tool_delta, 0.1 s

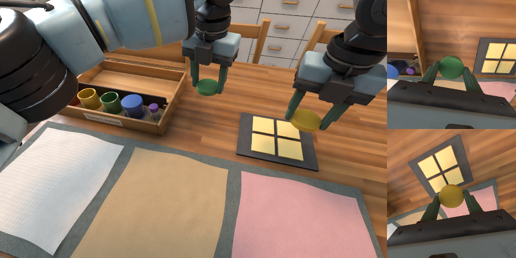R 232 267 255, 0 100 0, 91 0 -42, 56. L 36 271 373, 1 100 0, 90 -1 -43, 56. Base. Head 0 50. Camera 406, 0 77 64, 100 0 0

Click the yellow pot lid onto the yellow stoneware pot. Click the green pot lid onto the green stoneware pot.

R500500500500500500490 L500500500500500500490 B507531522
